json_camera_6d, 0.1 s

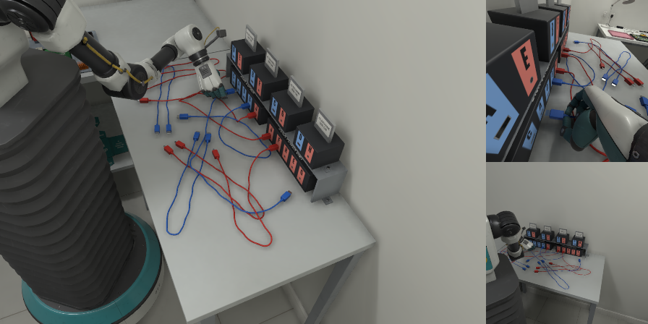R -62 -232 1288, 38 49 78, 22 77 -59, 0, tips 17 37 106, 19 53 109, 7 45 63, -10 43 56, -22 42 51. Base. Camera 825, 6 -66 -75
{"arm": {"position": [-0.062, -0.232, 1.288], "rotation": [0.897, -0.401, -0.188, 0.222, 0.774, -0.593], "gripper": 0.000, "thumb": [0.017, 0.037, 0.106], "index": [0.019, 0.053, 0.109], "middle": [0.007, 0.045, 0.063], "ring": [-0.010, 0.043, 0.056], "little": [-0.022, 0.042, 0.051]}, "base": [0.000, 0.000, 0.000]}

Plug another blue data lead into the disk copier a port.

{"arm": {"position": [-0.058, -0.234, 1.290], "rotation": [0.896, -0.398, -0.196, 0.218, 0.779, -0.587], "gripper": 0.000, "thumb": [0.018, 0.042, 0.104], "index": [0.020, 0.048, 0.105], "middle": [0.006, 0.044, 0.063], "ring": [-0.010, 0.042, 0.056], "little": [-0.021, 0.041, 0.051]}, "base": [0.000, 0.000, 0.000]}
